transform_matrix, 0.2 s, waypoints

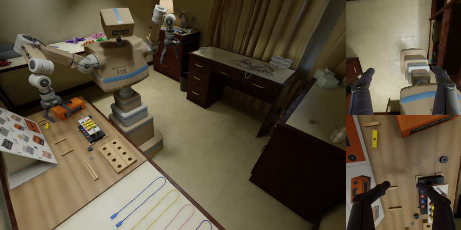R 241 -552 919, -1 2 -100, 16 99 1, 59, tips 0 -38 146, 0 37 147. L 370 173 1113, 0 0 -100, 0 -100 0, 126, tips 0 75 146, 0 -74 147. Base. Camera 1195 -613 1556, -54 55 -64, 70 72 2
right matrix: -0.988 0.156 -0.007 0.241 0.156 0.988 0.016 -0.552 0.009 0.015 -1.000 0.919; gripper: 0.059; thumb: 0.000 -0.038 0.146; index: 0.000 0.037 0.147
left matrix: 1.000 0.000 -0.003 0.370 0.000 -1.000 0.001 0.173 -0.003 -0.001 -1.000 1.113; gripper: 0.126; thumb: 0.000 0.075 0.146; index: 0.000 -0.074 0.147
base: 0.000 0.000 0.000

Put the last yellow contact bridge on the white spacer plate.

right matrix: -0.986 0.165 -0.012 0.195 0.165 0.986 0.007 -0.582 0.013 0.005 -1.000 0.900; gripper: 0.058; thumb: 0.000 -0.039 0.146
left matrix: 1.000 -0.001 -0.001 0.370 -0.001 -1.000 0.001 0.172 -0.001 -0.001 -1.000 1.114
